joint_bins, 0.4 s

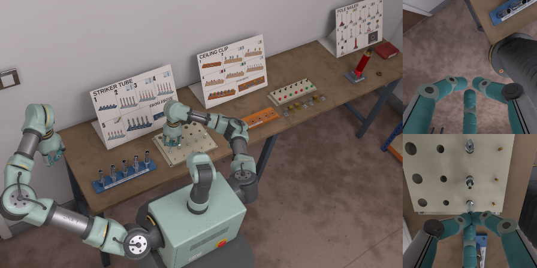R joints 67 36 -67 92 113 -122 -58, 534 -211 89, 0 0 -100, -87 49 0, 0, tips 0 -6 146, 8 4 146, -8 4 146. L joints 131 51 -111 93 -108 125 -94, 472 331 388, 0 0 -100, 0 -100 0, 9, tips 0 13 147, 11 -6 146, -11 -6 147. Torso joints 364. Base. Camera -476 455 1687, 48 -40 -78, -52 -85 11

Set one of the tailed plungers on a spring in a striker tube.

167 124 111 135 169 114 157 0 128 128 128 128 128 128 128 128 128 128 128 128 128 128 128 128 18 128 128 128 128 128 128 128 128 128 128 128 128 128
